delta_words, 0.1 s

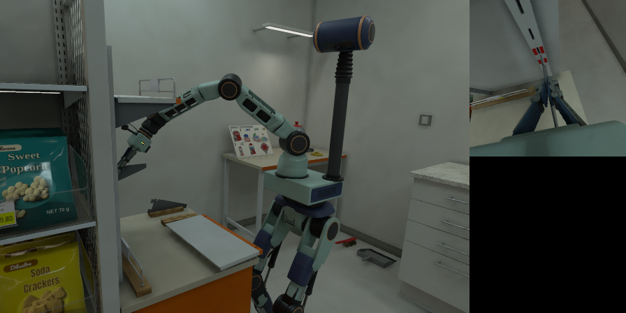R -481 324 1193, -53 77 -36, -57 -1 82, 2. Base. Camera 585, 1 20 98, 100 -3 0

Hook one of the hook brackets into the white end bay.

R left 2 up 1 near 3 close 2 B500500500
